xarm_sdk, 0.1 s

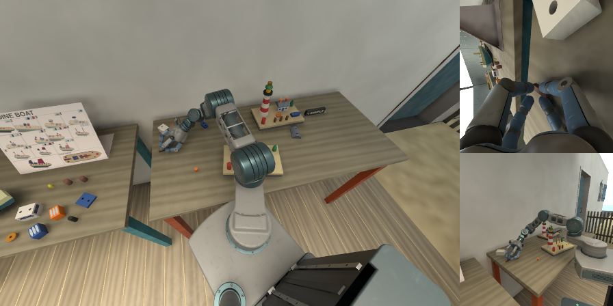R 674 94 26, 15 80 -58, -77 -27 -58, 20, tips 0 -19 157, 20 0 157, 0 20 158, -20 0 157. Base. Head -35 54. Camera -1 121 755, 48 -34 -81, -58 -82 0
arm.set_servo_cartesian([674.3, 94.1, 26.2, -134.9, 34.9, -40.6])
arm.set_gripper_position(107)
arm.move_thumb(0.0, -19.1, 157.5)
arm.move_index(20.4, 0.0, 157.4)
arm.move_middle(0.0, 20.0, 157.5)
arm.move_ring(-19.9, 0.0, 157.2)
base.move(0.0, 0.0, 0.0)
head.move(-35.3, 54.3)

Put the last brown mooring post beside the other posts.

arm.set_servo_cartesian([674.4, 94.2, 26.2, -134.9, 34.9, -40.6])
arm.set_gripper_position(70)
arm.move_thumb(0.0, -15.9, 157.3)
arm.move_index(16.7, 0.0, 157.0)
arm.move_middle(0.0, 16.3, 157.1)
arm.move_ring(-16.8, 0.0, 157.1)
